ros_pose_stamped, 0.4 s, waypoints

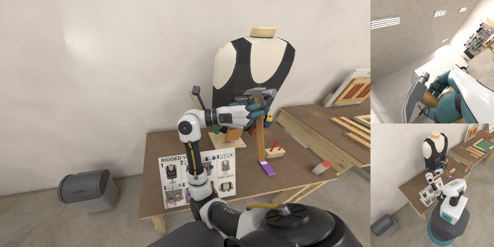R 290 -404 596, -2 -100 10, -92 6 38, 19, tips 14 30 124, 23 65 125, 5 65 124, -10 43 56, -22 42 51. Base. Head -25 39. Camera 73 -39 802, 70 -33 -64, -42 -91 0
pose: {position: {x: 0.2901, y: -0.4040, z: 0.5956}, orientation: {x: 0.554, y: -0.381, z: 0.405, w: 0.619}}
gripper: {position: 0.0193}
thumb: {thumb_x: 0.0143, thumb_y: 0.0304, thumb_z: 0.1240}
index: {index_x: 0.0226, index_y: 0.0647, index_z: 0.1246}
middle: {middle_x: 0.0053, middle_y: 0.0646, middle_z: 0.1243}
ring: {ring_x: -0.0100, ring_y: 0.0430, ring_z: 0.0556}
little: {little_x: -0.0219, little_y: 0.0415, little_z: 0.0509}
base: {forward: 0.0000, left: 0.0000, turn_left: 0.000}
head: {pan: -0.438, tilt: 0.680}

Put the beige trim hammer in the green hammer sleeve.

pose: {position: {x: 0.3115, y: -0.4076, z: 0.5938}, orientation: {x: 0.558, y: -0.380, z: 0.426, w: 0.602}}
gripper: {position: 0.0045}
thumb: {thumb_x: 0.0180, thumb_y: 0.0573, thumb_z: 0.1140}
index: {index_x: 0.0216, index_y: 0.0518, index_z: 0.1207}
middle: {middle_x: 0.0053, middle_y: 0.0535, middle_z: 0.1200}
ring: {ring_x: -0.0102, ring_y: 0.0424, ring_z: 0.0561}
little: {little_x: -0.0212, little_y: 0.0406, little_z: 0.0517}
base: {forward: 0.0001, left: 0.0002, turn_left: 0.000}
head: {pan: -0.439, tilt: 0.680}
